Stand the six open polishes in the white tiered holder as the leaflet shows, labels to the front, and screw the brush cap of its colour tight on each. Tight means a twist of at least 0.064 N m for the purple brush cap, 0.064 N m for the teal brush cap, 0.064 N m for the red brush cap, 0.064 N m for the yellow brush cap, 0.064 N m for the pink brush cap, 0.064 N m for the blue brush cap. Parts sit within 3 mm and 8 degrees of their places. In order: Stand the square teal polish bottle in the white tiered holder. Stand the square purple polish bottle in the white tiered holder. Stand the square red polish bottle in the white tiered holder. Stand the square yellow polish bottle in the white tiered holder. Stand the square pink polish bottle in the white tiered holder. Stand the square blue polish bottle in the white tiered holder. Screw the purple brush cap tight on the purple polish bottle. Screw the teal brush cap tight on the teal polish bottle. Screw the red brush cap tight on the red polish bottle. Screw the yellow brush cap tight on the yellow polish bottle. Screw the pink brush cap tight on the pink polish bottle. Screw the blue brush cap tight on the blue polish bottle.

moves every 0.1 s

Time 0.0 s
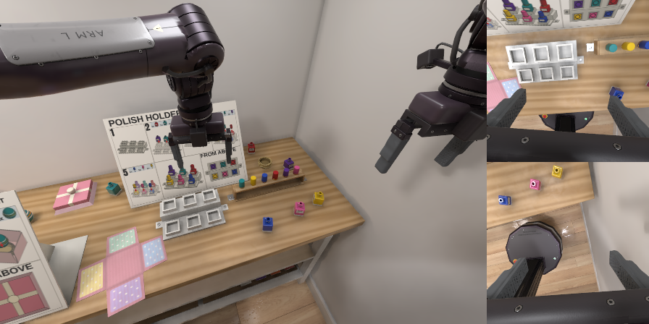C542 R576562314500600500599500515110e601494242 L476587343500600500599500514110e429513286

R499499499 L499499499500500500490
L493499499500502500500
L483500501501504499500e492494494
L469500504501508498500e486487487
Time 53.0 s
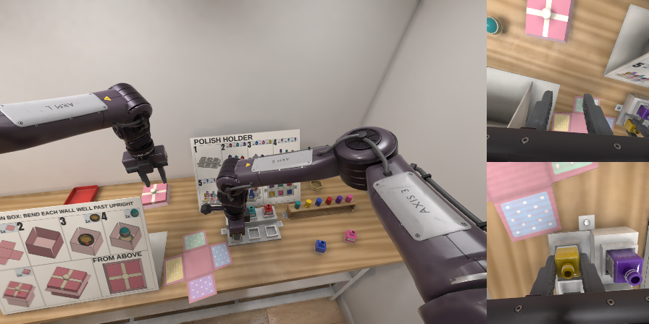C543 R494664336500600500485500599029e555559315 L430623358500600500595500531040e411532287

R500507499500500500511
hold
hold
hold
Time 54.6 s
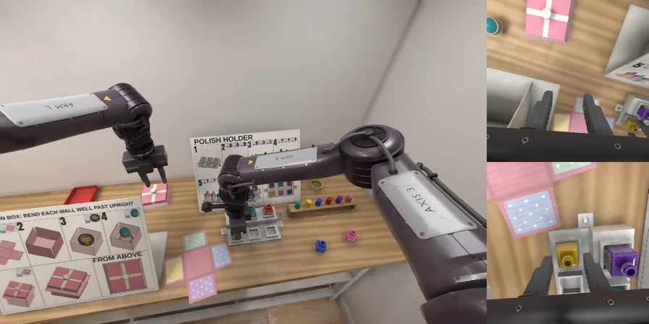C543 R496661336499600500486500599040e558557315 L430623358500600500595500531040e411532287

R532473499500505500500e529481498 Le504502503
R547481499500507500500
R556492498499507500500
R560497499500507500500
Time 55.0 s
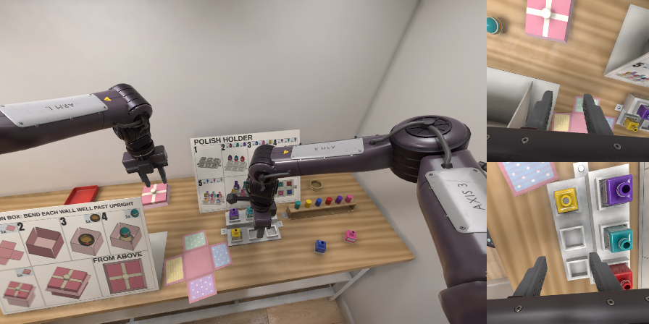C543 R513654336499600500495500600056e576551312 L430623358500600500595500531040e411532287

R560499499500507500500e546494483
R559499499500507500500
R557499498500507500500
R558499498500507499500
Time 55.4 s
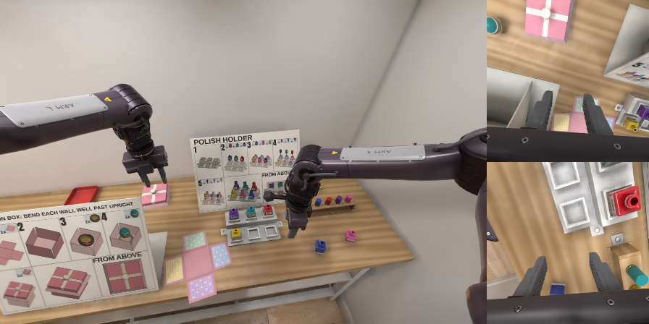C543 R543654336499600500507500600056e597549303 L430623358500600500595500531040e411532287

R559499499500507499500
R559500499500506500500e530498473
R559500499500506500500
R557499499500507500500
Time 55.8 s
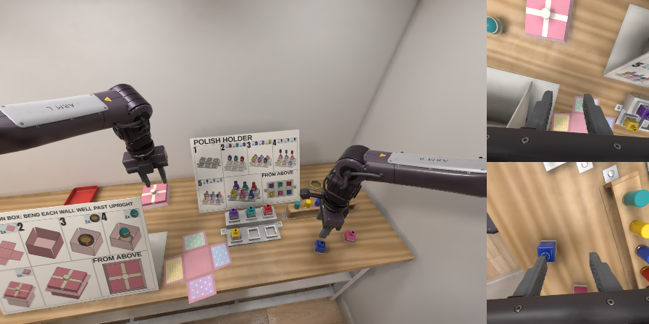C543 R569654336499600500517500599056e612549289 L430623358500600500595500531040e411532287

R555501498500507499500
R552504498500507499500
R548506499500507500500
R537508499500505500500
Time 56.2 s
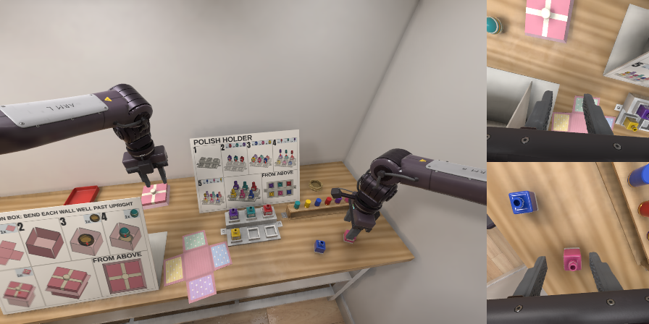C542 R591657336499600500527500596056e620551277 L430623358500600500595500531040e411532287

R524510499500504499500
R510506499
R502501499
hold
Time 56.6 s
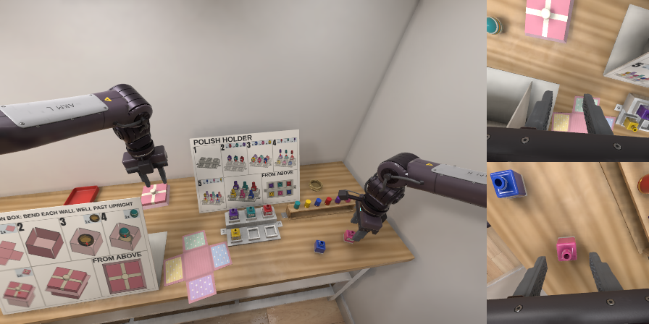C543 R596659336500600500529500596056e621552276 L429623358500600500595500531040e411532287

hold
hold
hold
R498499499
R497499499
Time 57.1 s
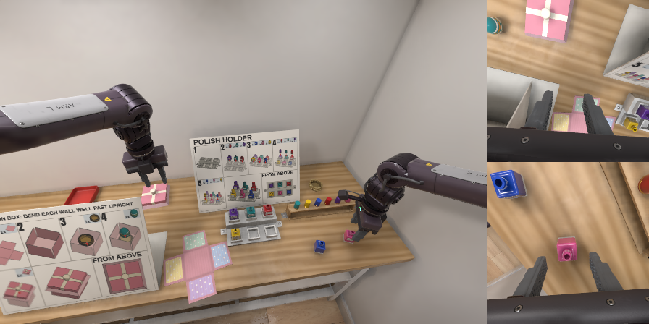C543 R596659336500600500529500596056e621552276 L430623358500600500595500531040e411532287

hold
hold
hold
R499509498
R499519498
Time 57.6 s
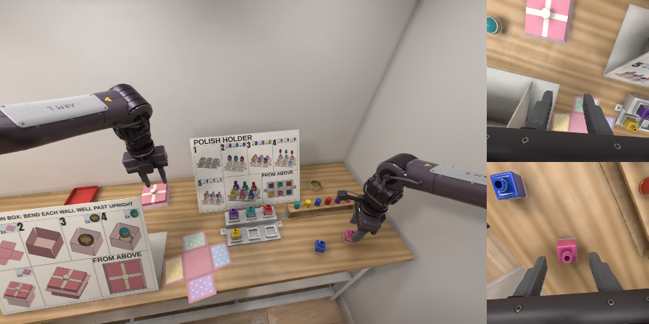C542 R595661336500600500529500596056e621553277 L430623358500600500595500531040e411532287

R500522499
R500519499
R499511498
hold
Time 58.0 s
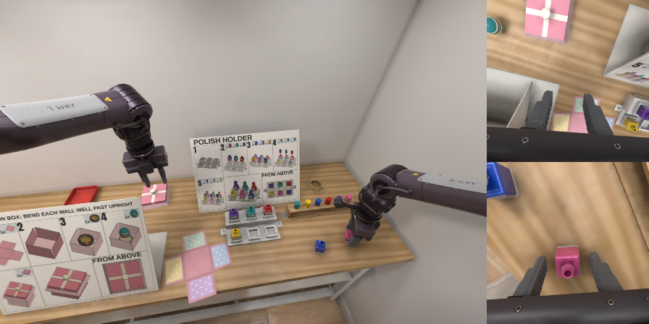C543 R595669335500600500529500596056e619555279 L430623358500600500595500531040e411532287

hold
R500499499500501500460
R500499499500501500460
R499499499500500500460
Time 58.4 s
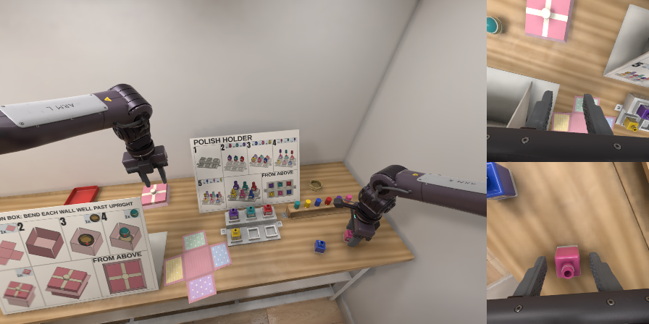C542 R595669336500600500530500595054e619555280 L430623358500600500595500531040e411532287

R499499499500500500460
R499499499500500500461
hold
hold
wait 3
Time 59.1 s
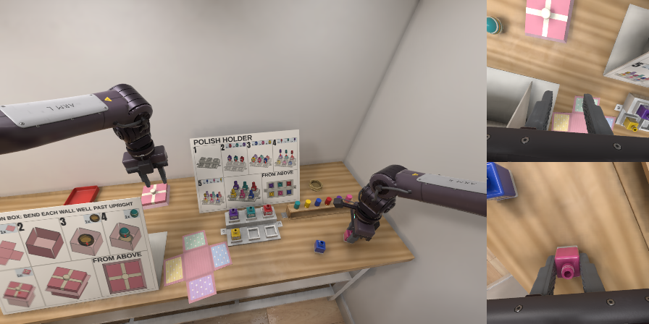C543 R595669336500600500530500595029e619555280 L430623358500600500595500531040e411532287

R499489499
R496478499500498500500
R480473500500495500500
R463475500500493500500
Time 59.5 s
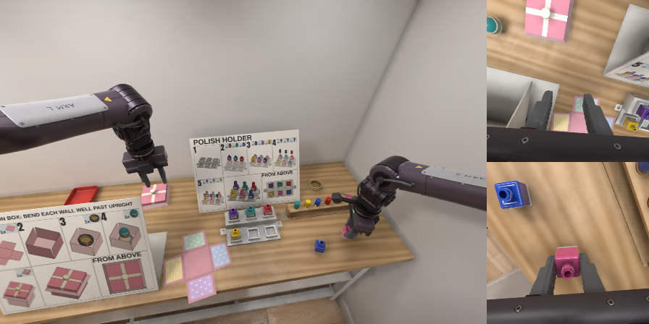C542 R589661336499600500525500597029e620554278 L429623358500600500595500531040e410532287

R451482500500492499500
R445489501500491500500
R443495501500492500500
R443498501500493500500e472497533
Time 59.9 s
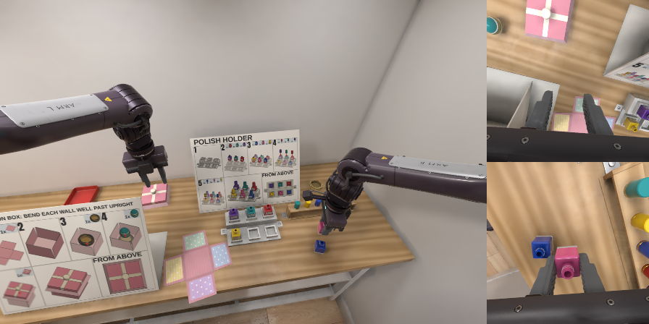C543 R566657337500600500513500599029e613553288 L430624358500600500595500531040e411532287

R444499500500493500500e469497533
R444498500500492501500e465499531
R444499500500492501500e463503529
R444499501500493500500e460505528
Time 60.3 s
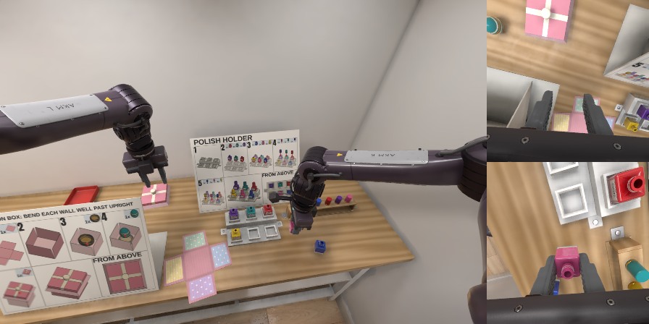C543 R541657337500600500501500600029e599552301 L430623358500600500595500531040e411532287

R445500501500493500500e458505526
R447501501500493500500e456506522
R450503501500493500500e456506519
R455505500500493500500e457506514
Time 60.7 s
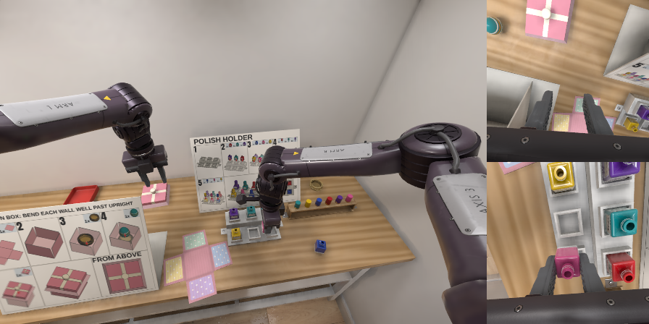C543 R518657338500600499490501600029e580553311 L430623358500600500595500531040e411531287

R467508500501494501500
R479510499501496501500
R491507499
hold
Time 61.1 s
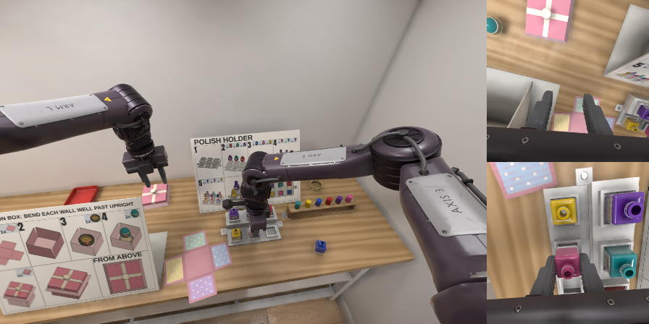C543 R510662338500600500485500599029e571557313 L430624358500600500595500531040e411532287

hold
hold
hold
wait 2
R502500499
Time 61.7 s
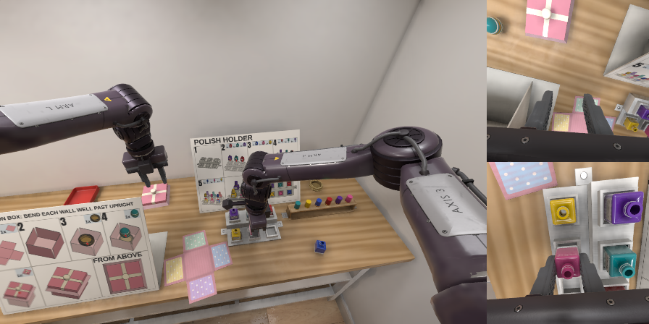C543 R510662338499600500486500599029e571557313 L430623358500600500595500531040e411532287

hold
hold
R500499499
hold
R500502499
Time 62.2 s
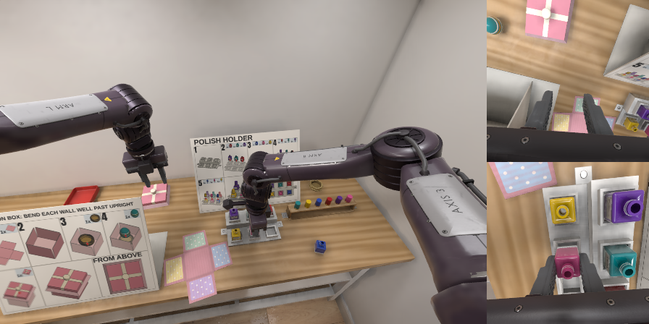C543 R510662338499600500486500599029e571557313 L430623358500600500595500531040e411532287

R500507499500499500500
R500511499
R500512499
R501509499500500500515
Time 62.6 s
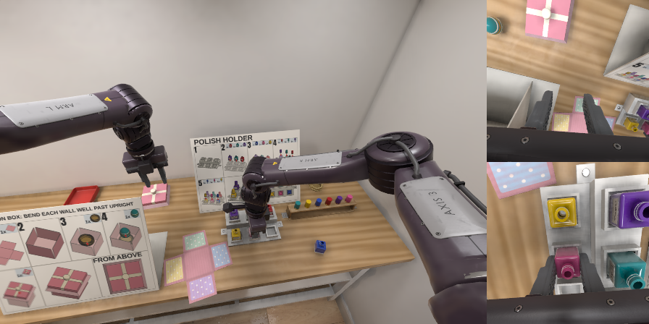C543 R510667338500600499485501599029e570560313 L430623358500600500595500531040e411532287

R501503499500500500511
hold
hold
hold
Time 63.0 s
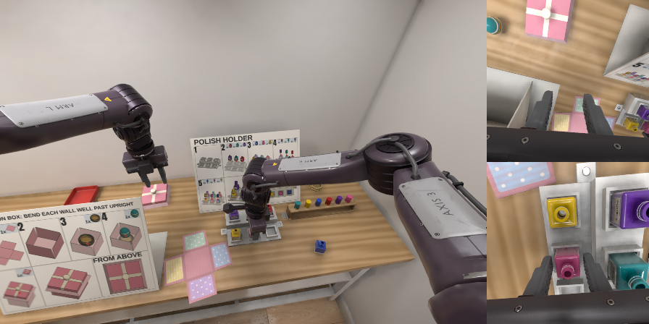C543 R510667338500600499485501599040e569560313 L430623358500600500595500531040e411532287

hold
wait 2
R500489499
R502479498500501500500
R513473496500504500500
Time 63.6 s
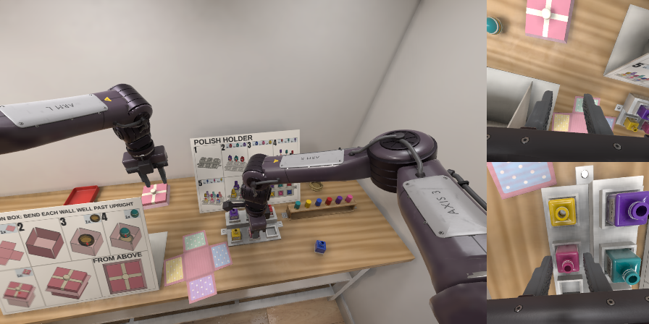C543 R510663338500600499485501599040e571558313 L430624358500600500595500531040e411532287

R526472493500506500516
R541480490500508500500e538486489
R551490488500510500500e544490483
R555496488500510500500
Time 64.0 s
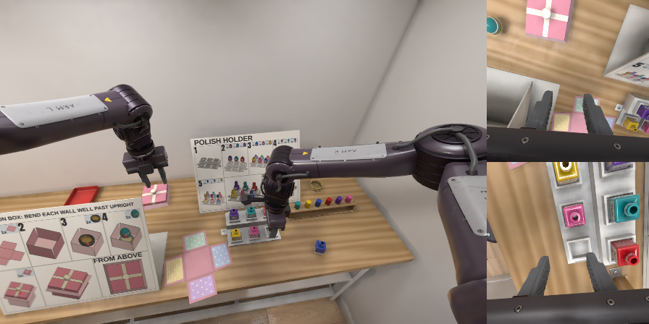C543 R527654335500600500498500600056e588552308 L430624358500600500595500531040e411532287

R555498487500509500500
R553500487500509499500
R551502487500509499500
R549503488500509500500e530501471
